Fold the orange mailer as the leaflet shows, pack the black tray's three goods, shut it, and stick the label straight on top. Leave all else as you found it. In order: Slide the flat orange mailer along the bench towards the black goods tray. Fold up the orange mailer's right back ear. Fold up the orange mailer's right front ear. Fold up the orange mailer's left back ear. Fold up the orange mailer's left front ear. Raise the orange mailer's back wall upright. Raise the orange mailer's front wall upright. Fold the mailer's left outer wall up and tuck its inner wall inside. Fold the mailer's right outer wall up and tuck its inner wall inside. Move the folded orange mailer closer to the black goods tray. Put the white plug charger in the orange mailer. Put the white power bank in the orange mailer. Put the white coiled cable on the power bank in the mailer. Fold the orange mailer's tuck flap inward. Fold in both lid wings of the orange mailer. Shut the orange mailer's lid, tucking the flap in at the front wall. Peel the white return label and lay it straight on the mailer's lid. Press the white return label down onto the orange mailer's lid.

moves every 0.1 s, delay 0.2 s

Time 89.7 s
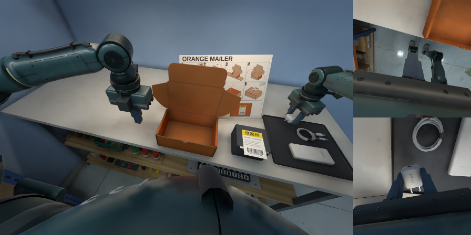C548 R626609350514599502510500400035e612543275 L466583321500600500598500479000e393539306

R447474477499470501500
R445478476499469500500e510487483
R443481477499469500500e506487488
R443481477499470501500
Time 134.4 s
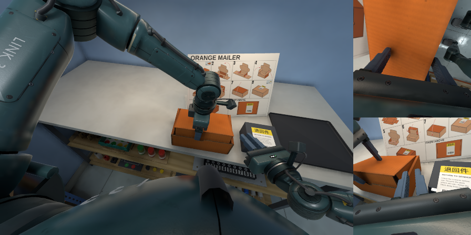C548 R557597317479525595598500522014e630549237 L519604330503599512479512403089e456507316

L499510498
hold
L500505498
hold
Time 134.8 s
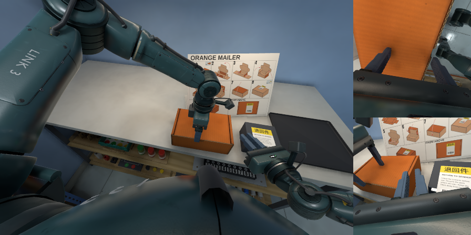C548 R557597317479524595598500522014e630550238 L519607329501600501479502402088e455514319

hold
R500500501502498491516 L503489495
R500499503503495480500 L504475493498498501500
R500498504505493470500e499500503 L492466495499486500500e488476492
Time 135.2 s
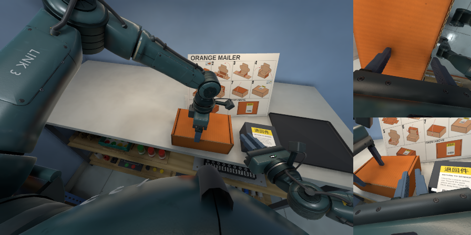C548 R557597317479524595598500522014e630550238 L519607329501600502479502402088e455514319

R500497504506493465500 L474469497499472500460e475471491
R500497504506492462500 L458475501499463500460e463472490
R500497505506492461500e499500506 L450481503499460500460
R500498505506492461500e498501507 L448484504500459500460e447491492
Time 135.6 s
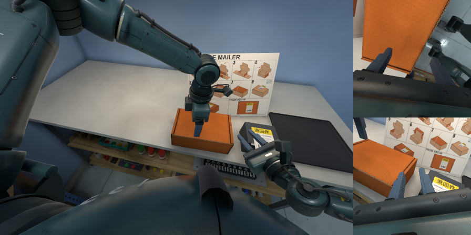C548 R557596318481525595588462528030e630549239 L515596327500600501499501400084e450505316

R500498504506491461500e498501507 L448484503500458500460e442501493
R500496505506491461500e498499507 L448485504500458500460e441507490
R500497505506492462500 L448485504500458500460e443510486
R500498504505494470500 L448484504499458501461e445511482
